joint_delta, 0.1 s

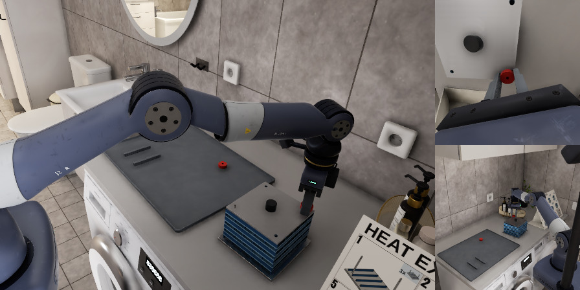R joints 13 73 21 0 87 40, 716 -152 124, 0 1 -100, 80 60 0, 29. Torso joints 588. Base. Camera 239 -547 618, 42 75 -51, 88 -47 5

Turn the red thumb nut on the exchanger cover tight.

R499501500497501773471 B500500500
